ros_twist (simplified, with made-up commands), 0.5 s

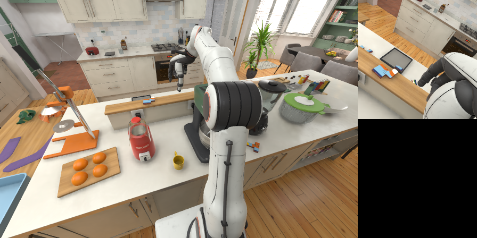R 736 -65 373, -1 17 -99, 99 14 1, 73, tips 21 2 177, 21 130 178, 9 62 105, -14 57 94, -30 55 84. Base. Head -17 41. Camera 23 131 742, 72 -22 -66, -30 -95 0

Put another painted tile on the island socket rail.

twist: {linear: {x: -0.135, y: -0.176, z: 0.078}, angular: {x: -0.11, y: -0.01, z: -0.13}}
gripper: {position: 0.072}
thumb: {thumb_x: 0.000, thumb_y: 0.000, thumb_z: 0.000}
index: {index_x: 0.000, index_y: 0.000, index_z: 0.000}
middle: {middle_x: 0.000, middle_y: 0.000, middle_z: 0.000}
ring: {ring_x: 0.000, ring_y: 0.000, ring_z: 0.000}
little: {little_x: 0.000, little_y: 0.000, little_z: 0.000}
cmd_vel: {linear: {x: 0.000, y: 0.000}, angular: {z: 0.000}}
head: {pan: 0.00, tilt: 0.00}
